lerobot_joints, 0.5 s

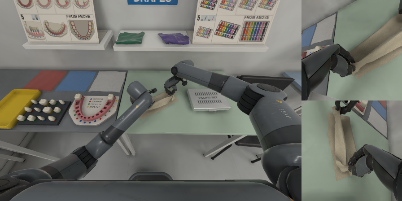R joints 64 42 -71 71 89 -61 -40, 645 -149 838, -4 -30 -95, 22 93 -30, 0, tips 17 44 121, 24 56 124, 6 55 123, -14 43 57. L joints 20 12 -38 102 5 -102 72, 514 63 838, -26 -17 -95, -84 -45 31, 0, tips 17 -42 121, 24 -58 124, 6 -57 123, -14 -43 57. Torso joints 672. Base. Head 0 52. Camera 125 0 1420, 61 0 -79, 0 -100 0
{"right_j1.pos": 63.7, "right_j2.pos": 41.5, "right_j3.pos": -70.8, "right_j4.pos": 71.0, "right_j5.pos": 89.4, "right_j6.pos": -61.0, "right_j7.pos": -40.0, "right_grip.pos": 0, "right_thumb_x.pos": 16.9, "right_thumb_y.pos": 43.5, "right_thumb_z.pos": 120.8, "right_index_x.pos": 24.4, "right_index_y.pos": 56.4, "right_index_z.pos": 123.7, "right_middle_x.pos": 5.6, "right_middle_y.pos": 54.7, "right_middle_z.pos": 122.7, "right_ring_x.pos": -13.6, "right_ring_y.pos": 43.1, "right_ring_z.pos": 56.5, "left_j1.pos": 20.0, "left_j2.pos": 12.3, "left_j3.pos": -37.8, "left_j4.pos": 102.2, "left_j5.pos": 4.6, "left_j6.pos": -101.5, "left_j7.pos": 72.0, "left_grip.pos": 0, "left_thumb_x.pos": 17.3, "left_thumb_y.pos": -41.8, "left_thumb_z.pos": 121.3, "left_index_x.pos": 24.5, "left_index_y.pos": -57.7, "left_index_z.pos": 124.2, "left_middle_x.pos": 5.6, "left_middle_y.pos": -56.6, "left_middle_z.pos": 123.4, "left_ring_x.pos": -13.6, "left_ring_y.pos": -43.0, "left_ring_z.pos": 56.5, "t1.pos": 672.1, "forward.pos": 0.0, "left.pos": 0.0, "turn_left.pos": 0.0, "pan.pos": 0.1, "tilt.pos": 52.1}

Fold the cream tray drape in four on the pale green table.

{"right_j1.pos": 64.0, "right_j2.pos": 41.4, "right_j3.pos": -72.2, "right_j4.pos": 71.6, "right_j5.pos": 88.4, "right_j6.pos": -63.3, "right_j7.pos": -38.9, "right_grip.pos": 0, "right_thumb_x.pos": 18.3, "right_thumb_y.pos": 53.1, "right_thumb_z.pos": 116.9, "right_index_x.pos": 23.4, "right_index_y.pos": 49.9, "right_index_z.pos": 121.6, "right_middle_x.pos": 5.6, "right_middle_y.pos": 50.3, "right_middle_z.pos": 120.6, "right_ring_x.pos": -13.5, "right_ring_y.pos": 43.2, "right_ring_z.pos": 56.5, "left_j1.pos": 18.6, "left_j2.pos": 11.4, "left_j3.pos": -37.8, "left_j4.pos": 102.9, "left_j5.pos": 5.3, "left_j6.pos": -102.2, "left_j7.pos": 72.3, "left_grip.pos": 0, "left_thumb_x.pos": 18.7, "left_thumb_y.pos": -52.2, "left_thumb_z.pos": 116.9, "left_index_x.pos": 23.5, "left_index_y.pos": -50.3, "left_index_z.pos": 121.6, "left_middle_x.pos": 5.6, "left_middle_y.pos": -51.6, "left_middle_z.pos": 120.8, "left_ring_x.pos": -13.3, "left_ring_y.pos": -42.2, "left_ring_z.pos": 57.3, "t1.pos": 672.1, "forward.pos": -0.1, "left.pos": 0.0, "turn_left.pos": 0.0, "pan.pos": 0.1, "tilt.pos": 52.1}
